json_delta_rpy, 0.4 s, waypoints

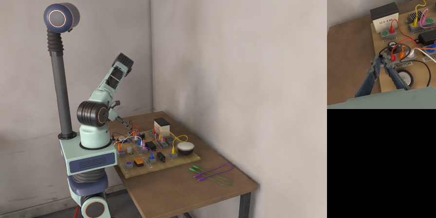R 324 448 86, 71 0 -71, 0 -100 0, 11. Base. Camera -200 -1309 873, 38 86 -35, 91 -41 -1

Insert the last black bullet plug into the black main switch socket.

{"arm": {"position": {"x": 0.9, "y": -1.3, "z": -7.9}, "rotation": {"roll": 0.0, "pitch": 4.8, "yaw": 0.0}, "grip": 0.00}, "base": {"forward": -0.1, "left": 0.0, "turn_left": 0.0}}
